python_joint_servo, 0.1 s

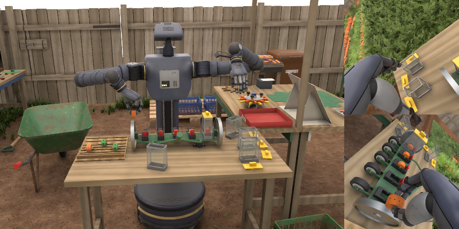R joints 86 66 -75 108 118 -76 -46, 449 -223 207, 0 0 -100, 3 100 0, 17, tips 15 29 124, 24 61 125, 7 61 125, -10 42 56, -22 42 51. L joints 109 76 -78 120 84 -87 42, 466 321 315, 0 1 -100, -100 4 0, 96, tips 15 12 123, 21 -106 124, 4 -106 125, -13 -107 122, -28 -104 102. Torso joints 652. Base. Camera 2091 -179 750, -94 9 -33, 10 99 -1
right.servo_j([1.507, 1.145, -1.307, 1.888, 2.068, -1.322, -0.806])
right.gripper.move(0.017)
right.move_thumb(0.015, 0.029, 0.124)
right.move_index(0.024, 0.061, 0.125)
right.move_middle(0.007, 0.061, 0.125)
right.move_ring(-0.010, 0.042, 0.056)
right.move_little(-0.022, 0.042, 0.051)
left.servo_j([1.904, 1.320, -1.364, 2.096, 1.469, -1.515, 0.739])
left.gripper.move(0.096)
left.move_thumb(0.015, 0.012, 0.123)
left.move_index(0.021, -0.106, 0.124)
left.move_middle(0.004, -0.106, 0.125)
left.move_ring(-0.013, -0.107, 0.122)
left.move_little(-0.028, -0.104, 0.102)
torso.move(0.652)
base.move(0.000, 0.000, 0.000)

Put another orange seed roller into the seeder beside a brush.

right.servo_j([1.496, 1.035, -1.333, 1.916, 1.996, -1.237, -0.693])
right.gripper.move(0.002)
right.move_thumb(0.017, 0.046, 0.119)
right.move_index(0.023, 0.053, 0.122)
right.move_middle(0.006, 0.053, 0.122)
right.move_little(-0.021, 0.041, 0.051)
left.servo_j([1.904, 1.320, -1.364, 2.096, 1.469, -1.514, 0.739])
